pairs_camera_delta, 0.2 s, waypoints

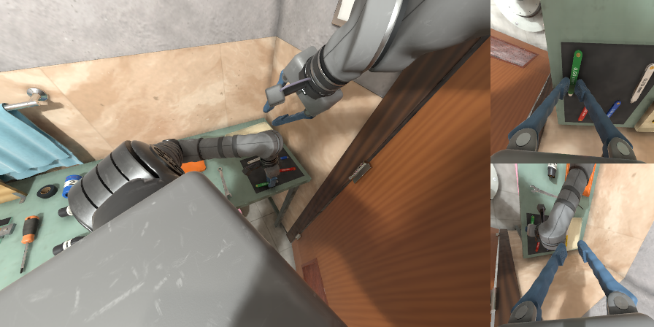R 74 -126 413, -30 8 95, -58 -81 -11, 24. L 114 80 726, 17 58 80, -25 -76 60, 12. Camera 638, 0 -62 -79

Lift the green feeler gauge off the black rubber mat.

R: position x=+0 y=+0 z=+0 | L: position x=-9 y=-39 z=-24 rotation rx=-4.5 ry=+1.3 rz=-3.6 grip=-3
